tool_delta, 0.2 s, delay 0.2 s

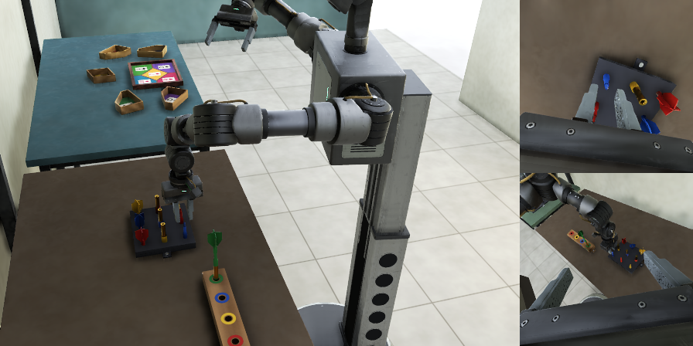R -89 542 1552, -32 61 -73, -91 1 41, 110. L -206 975 1278, 0 100 0, -93 0 -37, 27. Base. Camera 1077, 1 54 84, 100 -2 0

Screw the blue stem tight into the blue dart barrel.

R500501500 L500500537 B500500500
